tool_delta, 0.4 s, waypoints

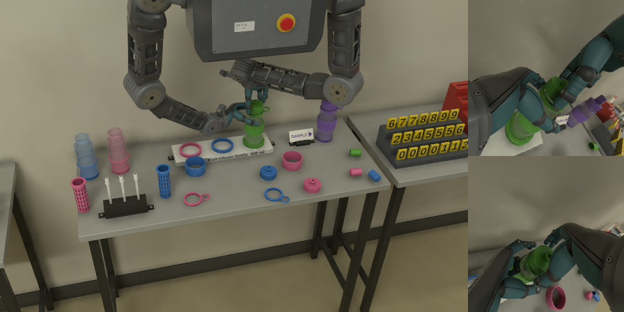R 94 1017 1603, 4 100 -2, 56 -1 83, 79, tips 13 -1 124, 24 93 125, 7 93 125, -10 42 61. L 92 1067 1603, 95 31 11, 11 0 -99, 88, tips 15 5 124, 24 -98 125, 6 -99 125, -10 -40 63. Base. Camera 1213, 1 62 79, 100 -1 0

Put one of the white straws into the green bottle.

R481509466500500507475t502514500i500488500m499487500r500499505 L500501460500499500495t500495501i500504500m500504500r500500503 B500500500
